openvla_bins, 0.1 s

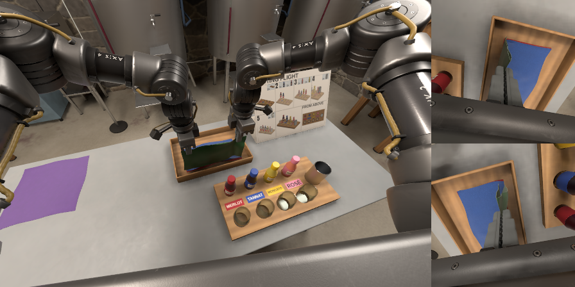R 89 -21 620, 0 64 77, 30 73 -61, 2. L -100 25 582, 0 63 77, -30 -74 60, 2. Base. Camera 618, 0 -63 -77

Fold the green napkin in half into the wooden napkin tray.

127 128 132 128 128 128 0 127 128 132 128 128 128 1 128 128 128
